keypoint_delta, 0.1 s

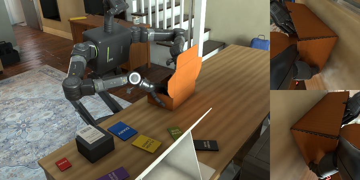R 118 698 1115, 53 65 -54, 64 11 76, 7, tips 15 31 123, 21 53 123, 5 52 123, -13 52 122, -28 54 109. L 267 695 1308, 58 72 -37, 62 -10 78, 4, tips 15 -47 123, 21 -66 124, 5 -66 124, -12 -65 121, -28 -68 109. Base. Camera 728, -3 48 88, 100 6 0

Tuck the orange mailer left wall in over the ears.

R499510500508496503499494492t501506499i500500500m499499500r500500500l500500500 L499513502503491488508490495t502481491i499505499m500503499r500501500l500500500 B500500500
